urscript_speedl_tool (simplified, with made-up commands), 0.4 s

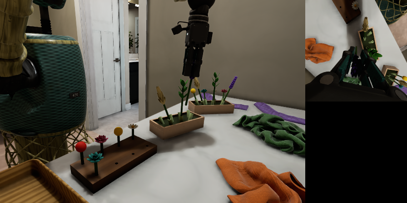R 134 77 630, -7 100 -5, -1 5 100, 19. Camera 334, 1 29 96, 100 -2 0

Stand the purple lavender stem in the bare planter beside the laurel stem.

speedl(in_tool([-0.152, 0.166, -0.007, 0.18, 0.25, 0.22]), a=5)
rq_move(223)
